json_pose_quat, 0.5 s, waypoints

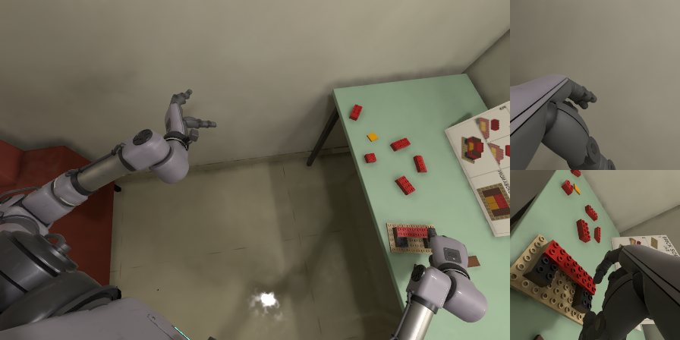R 547 -399 64, 26 -31 -91, 92 36 14, 25, tips 16 19 109, 23 74 110, 5 43 74, -11 40 66, -27 38 59. L 466 405 249, 83 -5 -56, -23 -94 -26, 96, tips 15 12 123, 26 -106 124, 5 -106 125, -16 -106 122, -40 -102 103. Base. Camera 208 33 833, 30 21 -93, 56 -83 0
{"right": {"position": [0.547, -0.399, 0.064], "rotation": [0.201, 0.562, 0.801, -0.053], "gripper": 0.025, "thumb": [0.016, 0.019, 0.109], "index": [0.023, 0.074, 0.110], "middle": [0.005, 0.043, 0.074], "ring": [-0.011, 0.040, 0.066], "little": [-0.027, 0.038, 0.059]}, "left": {"position": [0.466, 0.405, 0.249], "rotation": [0.059, -0.867, 0.165, -0.466], "gripper": 0.096, "thumb": [0.015, 0.012, 0.123], "index": [0.026, -0.106, 0.124], "middle": [0.005, -0.106, 0.125], "ring": [-0.016, -0.106, 0.122], "little": [-0.040, -0.102, 0.103]}, "base": [0.000, 0.000, 0.000]}

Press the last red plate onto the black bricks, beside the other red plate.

{"right": {"position": [0.542, -0.404, 0.063], "rotation": [0.201, 0.561, 0.801, -0.054], "thumb": [0.015, 0.019, 0.109], "index": [0.023, 0.074, 0.111], "ring": [-0.011, 0.040, 0.065]}, "left": {"position": [0.462, 0.401, 0.247], "rotation": [0.057, -0.868, 0.164, -0.465], "index": [0.026, -0.105, 0.124]}, "base": [-0.069, -0.059, -0.141]}
